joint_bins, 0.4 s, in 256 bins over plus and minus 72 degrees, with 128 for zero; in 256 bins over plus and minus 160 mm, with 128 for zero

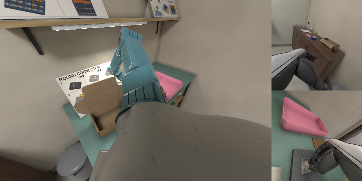R joints -22 114 -33 77 -59 72 -26, 184 -678 81, 0 0 -100, -100 1 0, 23, tips 15 27 125, 24 65 125, 6 65 126. L joints -11 17 8 144 33 -63 65, 415 194 145, 38 -77 -52, -86 -50 11, 96, tips 15 12 123, 21 -106 124, 4 -106 125. Torso joints 277. Base. Head -86 39. Camera 87 -85 562, 6 -77 -63, -100 -8 0

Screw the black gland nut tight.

125 124 133 120 133 135 132 9 130 146 122 127 118 124 127 119 124 128 128 128 128 128 128 128 255 128 128 128 128 128 128 128 128 128 128 128 128 128 128 128
